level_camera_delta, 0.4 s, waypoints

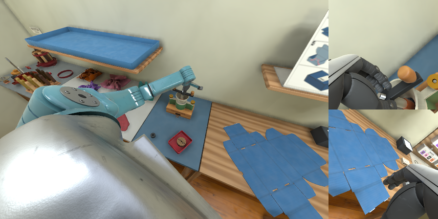R 531 543 -125, 0 100 0, 73 0 68, 96, tips 15 -12 123, 21 106 124, 4 106 125. L 134 490 566, -10 99 5, -29 2 -96, 22, tips 15 -29 124, 24 -62 125, 6 -68 125. Base. Head 47 50. Camera 698, 0 77 64, 100 0 0

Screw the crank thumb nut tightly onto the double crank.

R500500500 L493465492500500500527t500514500i500484501m500489500 B500500500 E499500
